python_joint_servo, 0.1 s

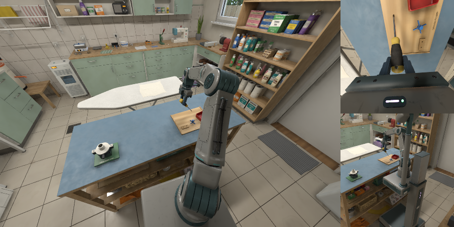R joints 37 44 29 76 -11 68 -105, 628 -173 165, 0 17 -99, -100 -8 -1, 32. Torso joints 553. Base. Head -18 44. Camera 2 125 708, 68 -22 -70, -30 -95 0
arm.servo_j([0.654, 0.762, 0.510, 1.321, -0.198, 1.183, -1.837])
arm.gripper.move(0.032)
torso.move(0.553)
base.move(0.000, 0.000, 0.000)
head.move(-0.308, 0.770)

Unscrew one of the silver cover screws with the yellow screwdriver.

arm.servo_j([0.719, 0.809, 0.567, 1.237, -0.093, 1.293, -1.898])
arm.gripper.move(0.023)
